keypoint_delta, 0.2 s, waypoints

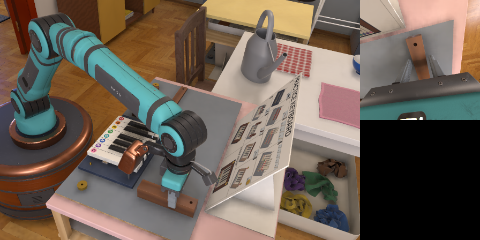R 42 676 494, 0 100 0, -36 0 -93, 44. Camera 731, 5 64 76, 100 -8 0

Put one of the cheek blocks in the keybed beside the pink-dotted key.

R500504500501499500501499500
